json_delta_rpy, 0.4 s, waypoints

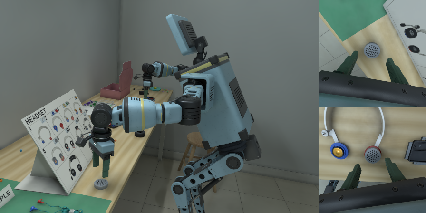R 537 -151 94, 0 1 -100, 52 -86 -1, 60. L 235 763 73, -1 0 -100, 89 -46 -1, 70. Base. Camera -253 1421 586, 37 -88 -30, -90 -42 10

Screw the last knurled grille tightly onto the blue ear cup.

{"right": {"position": {"x": 0.1, "y": 0.0, "z": 0.0}}, "left": {"position": {"x": -3.0, "y": -2.0, "z": -57.3}, "rotation": {"roll": 0.0, "pitch": -0.1, "yaw": 0.0}}, "base": {"forward": -0.1, "left": -0.1, "turn_left": 0.0}}
